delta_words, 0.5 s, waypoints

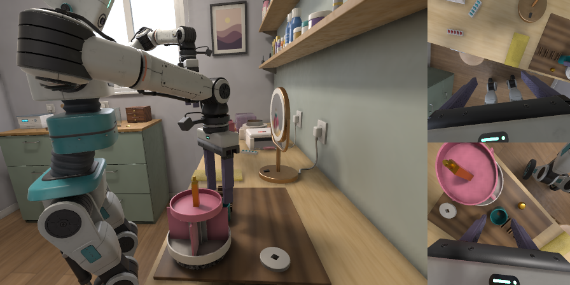R 0 274 530, 0 100 0, -49 0 87, 72. L -95 70 928, 0 100 0, 33 0 -95, 128. Base. Camera 361, -1 25 97, 100 5 0

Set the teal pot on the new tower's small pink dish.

R left 2 down 46 near 1 tipaway 0 B500500500
